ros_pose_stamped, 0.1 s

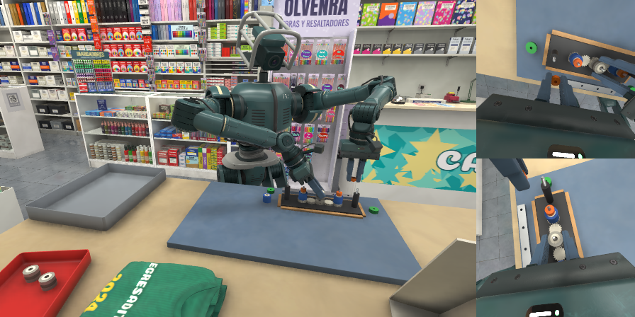R 459 18 71, 34 54 -77, 85 -53 1, 27. L 486 120 120, 0 0 -100, -53 -85 0, 17. Base. Camera 1043 -482 454, -88 32 -35, 34 94 1
right_pose: {position: {x: 0.4586, y: 0.0181, z: 0.0710}, orientation: {x: -0.821, y: -0.456, z: -0.301, w: 0.164}}
right_gripper: {position: 0.0268}
left_pose: {position: {x: 0.4861, y: 0.1196, z: 0.1197}, orientation: {x: -0.962, y: 0.275, z: 0.001, w: 0.002}}
left_gripper: {position: 0.0168}
base: {forward: 0.0000, left: 0.0000, turn_left: 0.000}

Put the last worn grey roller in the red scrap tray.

right_pose: {position: {x: 0.4586, y: 0.0181, z: 0.0920}, orientation: {x: -0.821, y: -0.456, z: -0.302, w: 0.163}}
right_gripper: {position: 0.0004}
left_pose: {position: {x: 0.4860, y: 0.1194, z: 0.1198}, orientation: {x: -0.962, y: 0.275, z: 0.001, w: 0.002}}
left_gripper: {position: 0.0000}
base: {forward: 0.0000, left: 0.0001, turn_left: 0.000}
